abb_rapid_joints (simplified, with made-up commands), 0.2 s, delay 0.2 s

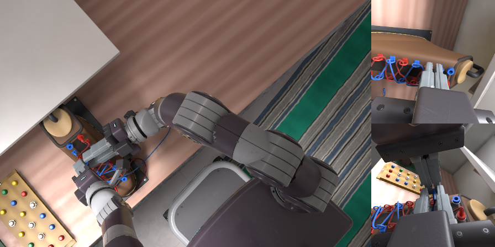R joints -15 44 30 93 -63 -74 -34, 466 125 1073, 26 95 -17, 70 -6 71, 16. L joints -8 -5 56 108 13 -24 81, 470 156 1072, 71 -1 -70, 70 -6 71, 5. Torso joints 813. Base. Camera 258 -5 2266, 8 -9 -99, -73 -69 0
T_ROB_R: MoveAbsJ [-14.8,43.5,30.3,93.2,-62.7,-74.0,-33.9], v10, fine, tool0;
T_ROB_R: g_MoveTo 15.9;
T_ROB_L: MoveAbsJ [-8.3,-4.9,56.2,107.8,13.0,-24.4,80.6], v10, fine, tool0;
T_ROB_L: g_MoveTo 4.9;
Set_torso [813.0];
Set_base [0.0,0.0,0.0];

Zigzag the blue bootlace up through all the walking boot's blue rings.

T_ROB_R: MoveAbsJ [-14.9,43.6,30.4,93.2,-62.5,-74.2,-34.0], v10, fine, tool0;
T_ROB_R: g_MoveTo 0.0;
T_ROB_L: g_MoveTo 0.0;
Set_base [0.2,-0.1,0.0];
